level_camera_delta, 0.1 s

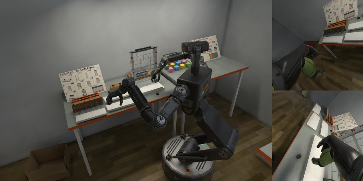R 126 905 1593, -1 100 2, -97 -1 -25, 26, tips 15 18 124, 15 75 125, 6 44 75, -10 40 66, -22 40 59. L -197 748 1042, -9 100 4, 93 9 -36, 56, tips 15 -11 124, 21 -82 125, 4 -83 125, -13 -82 122, -27 -85 109. Base. Camera 1798, -4 53 85, 100 7 0

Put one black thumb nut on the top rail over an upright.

R509540492499482499499t500500500i500499501m500500500r500500500l500500500 L500500500500500500501t500501500i500500500m500499500r500501500l500500499 B500500500
